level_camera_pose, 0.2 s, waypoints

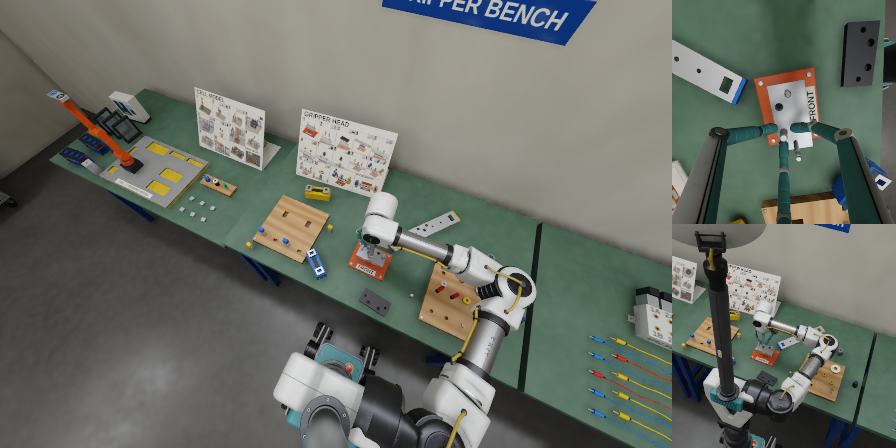R 124 888 369, -1 100 1, -91 0 -41, 24, tips 0 -19 199, 16 9 200, -16 9 200. Base. Camera 972, 0 88 47, 100 0 0
R531722342499600501409500459024t500500500i500500500m500500500 B500500500

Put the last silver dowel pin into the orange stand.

R531718342499600501409500459024
